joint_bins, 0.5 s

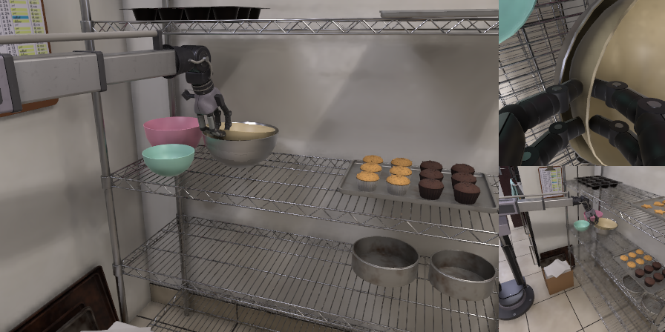R joints -79 167 204 0 -66 0, 233 934 128, 8 40 -91, 18 89 41, 0, tips 18 -6 146, 18 10 147, -18 14 145, -18 -2 144. Torso joints 833. Camera 783 -200 448, -35 88 -32, 93 37 -1

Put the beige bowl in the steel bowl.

128 124 124 129 135 128 21 128 118 129 128 138 130 128 137 130 128 119 130 128
